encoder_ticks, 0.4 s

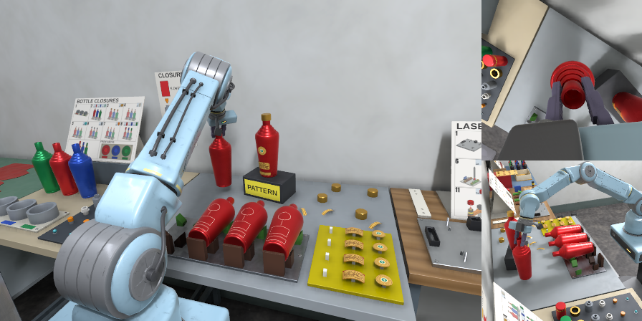R joints 4 53 32 58 -31 57 -38, 773 162 233, 34 30 -89, 65 -76 0, 27. Torso joints 496. Base. Camera -189 -294 500, 88 33 -34, 32 -94 -8
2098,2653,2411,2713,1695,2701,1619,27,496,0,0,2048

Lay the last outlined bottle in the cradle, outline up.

1984,2582,2289,2752,1654,2828,1822,0,496,0,0,2048
